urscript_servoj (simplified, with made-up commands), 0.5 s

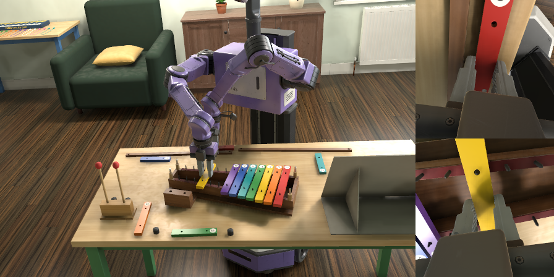R joints 97 -4 72 57 -46 -94 70, 550 73 72, 0 1 -100, 30 -95 0, 25. L joints 130 -12 54 113 -45 -46 49, 295 -67 22, 0 -1 -100, -86 -52 0, 25. Torso joints 656. Base. Camera 1548 879 913, -69 -54 -48, -58 81 -8
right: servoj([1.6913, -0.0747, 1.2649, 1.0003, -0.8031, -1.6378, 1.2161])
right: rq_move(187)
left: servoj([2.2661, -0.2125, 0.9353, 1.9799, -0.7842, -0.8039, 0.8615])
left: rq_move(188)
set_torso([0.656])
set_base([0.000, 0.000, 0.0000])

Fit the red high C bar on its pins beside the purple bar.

right: servoj([1.7432, 0.0013, 1.2693, 1.1172, -0.7839, -1.6460, 1.2520])
right: rq_move(152)
left: servoj([2.2639, -0.2179, 0.9326, 1.9778, -0.7876, -0.8008, 0.8630])
left: rq_move(214)
set_base([0.000, 0.000, -0.0001])
